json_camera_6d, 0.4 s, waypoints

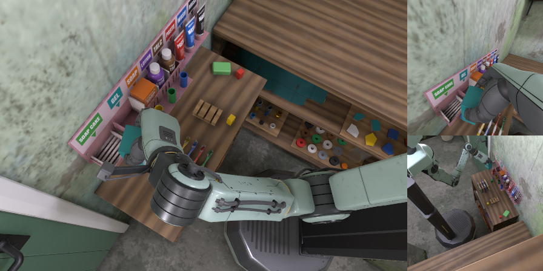R -153 10 614, -55 21 81, 18 -92 35, 39, tips 19 16 149, 19 95 150, 8 54 76, -14 52 67. Camera 1654, 7 -36 -93
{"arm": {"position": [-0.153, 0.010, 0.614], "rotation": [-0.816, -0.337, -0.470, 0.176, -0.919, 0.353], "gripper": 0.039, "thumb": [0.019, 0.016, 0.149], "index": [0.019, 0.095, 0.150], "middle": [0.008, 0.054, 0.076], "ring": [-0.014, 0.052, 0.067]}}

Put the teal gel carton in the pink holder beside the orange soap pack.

{"arm": {"position": [-0.177, -0.094, 0.613], "rotation": [-0.725, -0.585, -0.363, 0.476, -0.807, 0.350], "gripper": 0.024, "thumb": [0.020, 0.028, 0.148], "index": [0.021, 0.084, 0.149], "middle": [0.008, 0.053, 0.076], "ring": [-0.014, 0.052, 0.067]}}
